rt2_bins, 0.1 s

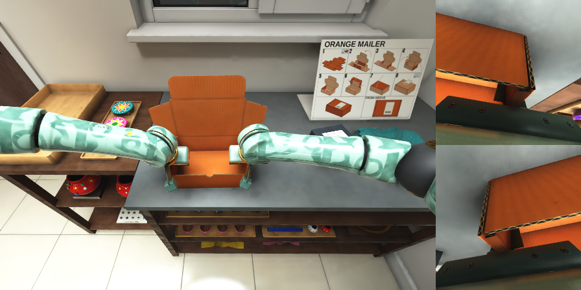R 566 -71 782, 45 2 -89, -5 100 0, 10. L 551 154 783, 45 2 -89, -5 100 0, 9. Base. Head 2 48. Camera 179 3 1290, 67 2 -74, 3 -100 0

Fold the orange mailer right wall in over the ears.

0 136 121 128 128 128 124 235 139 121 128 128 128 124 255 128 128 128 128 128
